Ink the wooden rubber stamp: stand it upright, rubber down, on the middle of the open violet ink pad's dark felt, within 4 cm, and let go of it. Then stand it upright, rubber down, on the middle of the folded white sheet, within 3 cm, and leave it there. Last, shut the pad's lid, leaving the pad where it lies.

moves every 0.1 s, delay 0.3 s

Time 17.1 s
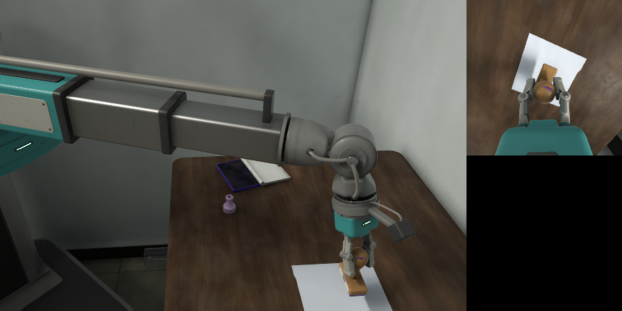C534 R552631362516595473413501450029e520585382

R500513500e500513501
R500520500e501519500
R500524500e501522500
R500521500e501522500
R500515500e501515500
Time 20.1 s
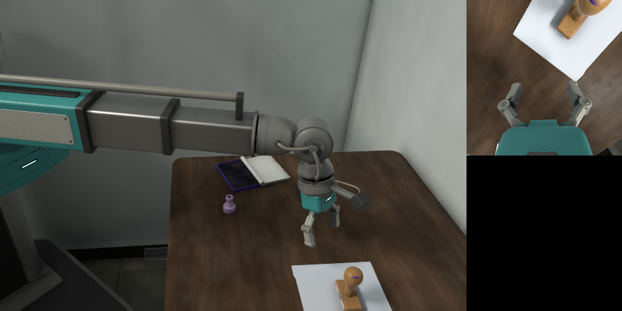C534 R544643392519596479430498429068e510596406

R493501539501481503494
R494501539501482503500
R494501540501482502488
R494501539501481502500
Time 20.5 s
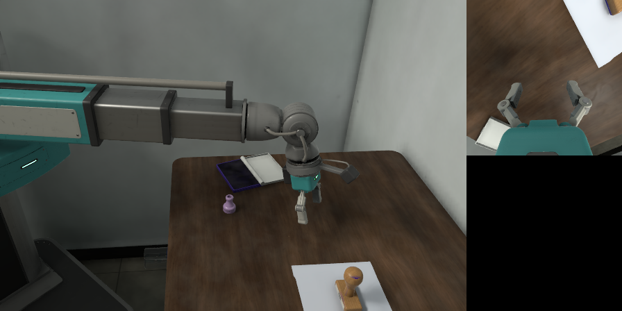C534 R541643407520597484449497414068e506596418

R495501539501481502491
R496501540502481503500
R495501540501482503490
R495501540501482502500
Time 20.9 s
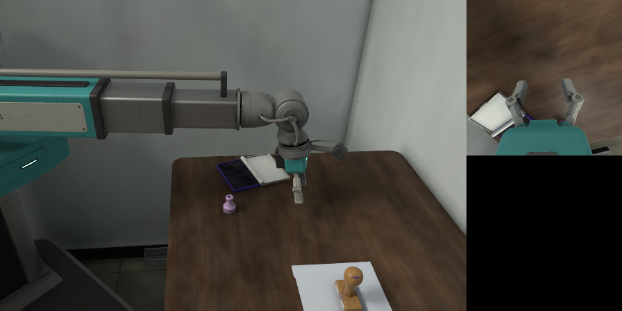C534 R538644426520598492479496402054e503596429

R496501540501481502491
R496501539501481503500
R496501539501482503500
R496500536501483502500
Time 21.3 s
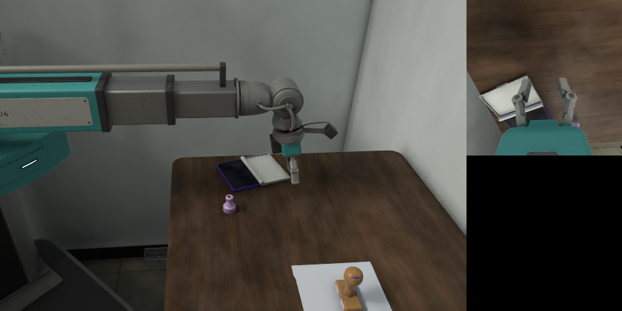C534 R537644442518598498503497400043e502596442

R497500531501486502500
R498500523501490501500
R499500515501493501500
R499499507
